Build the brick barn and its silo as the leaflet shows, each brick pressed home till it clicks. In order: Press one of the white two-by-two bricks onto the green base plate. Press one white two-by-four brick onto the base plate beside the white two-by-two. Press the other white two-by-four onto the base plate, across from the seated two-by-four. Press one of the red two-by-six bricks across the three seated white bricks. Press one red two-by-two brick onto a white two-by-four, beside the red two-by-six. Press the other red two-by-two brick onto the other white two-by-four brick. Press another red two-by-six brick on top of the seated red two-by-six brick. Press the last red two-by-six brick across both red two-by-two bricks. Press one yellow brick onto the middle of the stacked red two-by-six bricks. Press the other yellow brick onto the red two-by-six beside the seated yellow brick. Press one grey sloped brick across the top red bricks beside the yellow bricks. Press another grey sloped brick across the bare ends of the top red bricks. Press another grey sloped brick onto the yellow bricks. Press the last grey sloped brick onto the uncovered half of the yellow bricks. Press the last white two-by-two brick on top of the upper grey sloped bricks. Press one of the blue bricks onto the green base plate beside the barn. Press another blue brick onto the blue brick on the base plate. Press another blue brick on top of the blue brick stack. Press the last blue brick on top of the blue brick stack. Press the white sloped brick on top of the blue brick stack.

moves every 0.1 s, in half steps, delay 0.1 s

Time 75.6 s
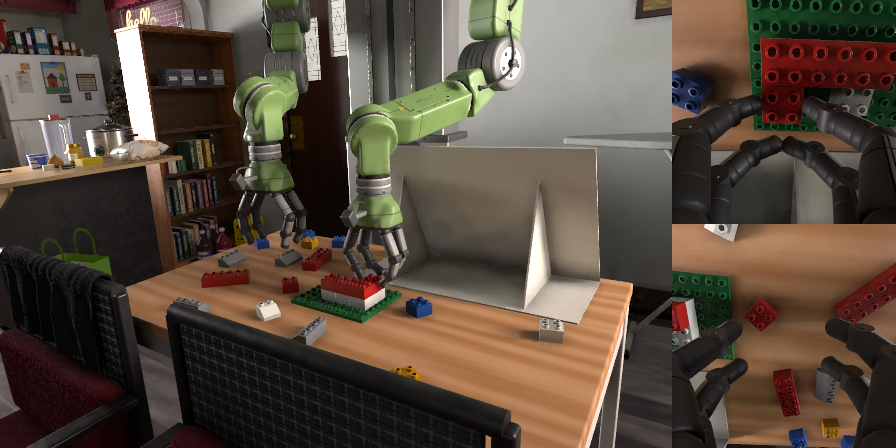C515 R468563473500600500412500548067t519459646i518542647m482541646r482459646e474484548 L516578454500600499420500561030t518521646i518475646m482492642r482506641e577489493

R516524500500444500500 L497460495t500513500i500488500m500481503r500520504
R518526501500442500500 L488450470500498500500t500518501i500485500m500475504r500527505
R518526503500442500500 L476448435500494500500t500516501i500486500m500476503r500526504
R512526501500450500500 L469468402501490498500t500508501i500492500m500484502
R508528500500460500500 L469490379501484498500t500502500i500497500m500491501r500509500
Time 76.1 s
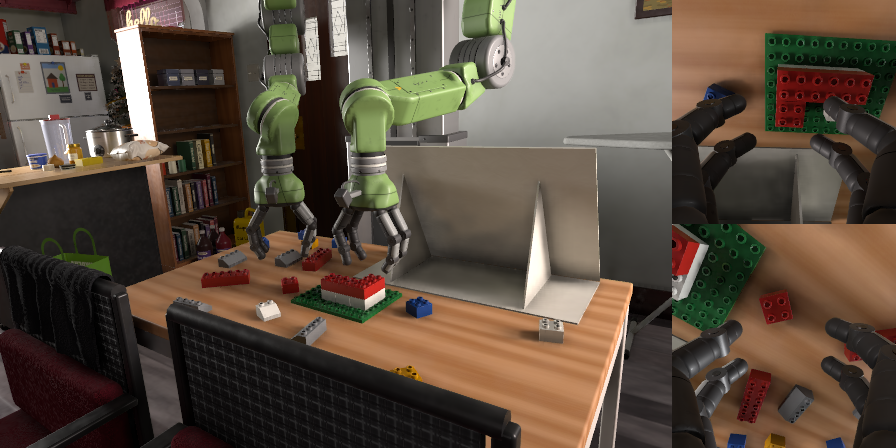C515 R473571474499600500400499494067t519459646i518542647m482541646r482459646e472485547 L512566441500600500418500557067t518542647i518459647m482463646r482537647e568489491

R504528499498474499500 L478500369500478500500r500504500
R502526499499488498500 L490504369500472500500m500498500
R502514499 L510514380498468499500
R501504502500500500500 L526524397498470499500r500501500
L527524424498476499500
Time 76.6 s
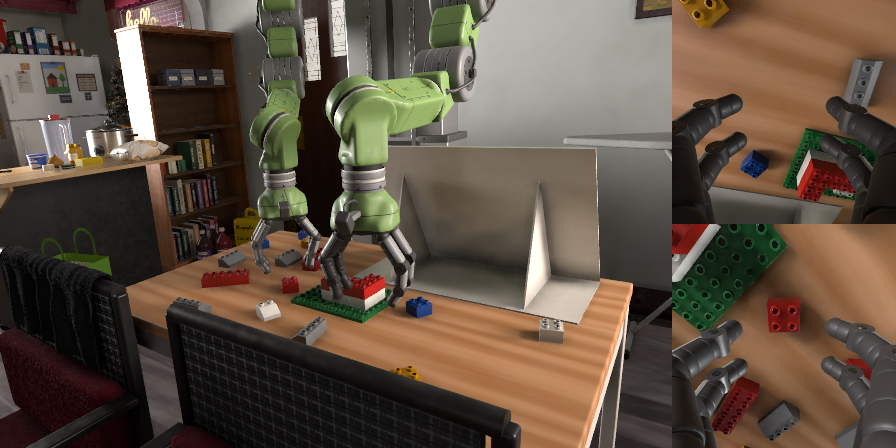C515 R474576473500600500402500481067t519459646i518542647m482541646r482459646e472487546 L511568410500600501407499537067t518542647i518458647m482459647r482541647e552493477

L519518451498484499500
L510510478498492499500
hold
hold
L501500504498500499500
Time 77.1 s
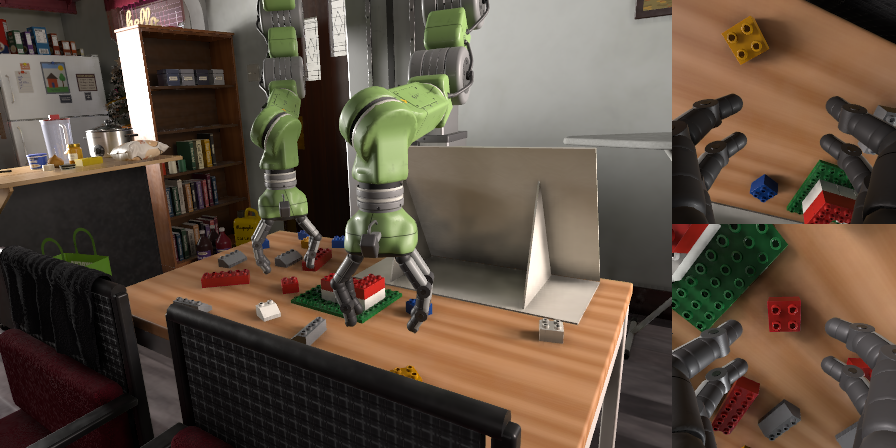C515 R474576474500600500402500481067t519459646i518542647m482541646r482459646e472487546 L515572401500600501404499528067t518542647i518458647m482459647r482542647e548494469

hold
R502500501t499503500i500497500m500497500r500503500e499492496 Le499490498
R500508500t499508500i500492500m500492500r500509500
R498516499t500512500i500488500m500488500r500512500
R500526500t500512500i500488500m500488500r500512500
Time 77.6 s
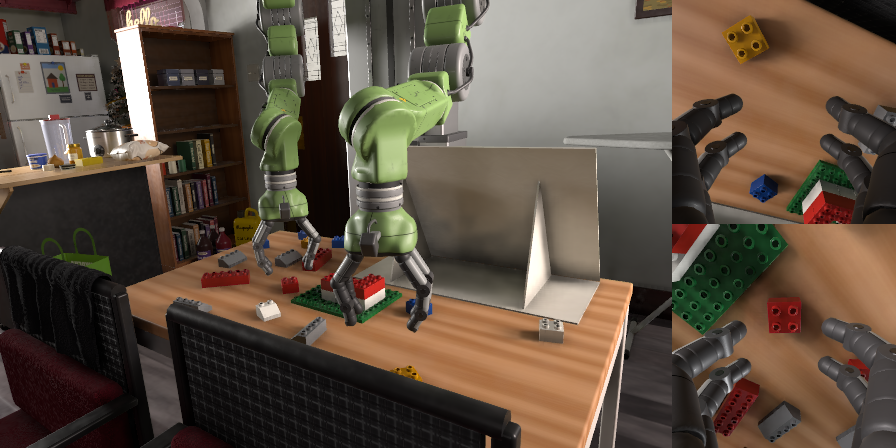C515 R474577473500600500402500482057t518464646i518537647m482537646r482464646e472486545 L515572401500600500404500528067t518542647i518458647m482459647r482542647e548492469

R500530500t500512500i500488500m500488500r500512500
R499526502t500512500i500487500m500488500r500512500
R499520502t500511500i500487500m500488500r500511500
R501512502t500504499i500493498m500494499r500505499
Rt500515493i500477490m500480491r500519491
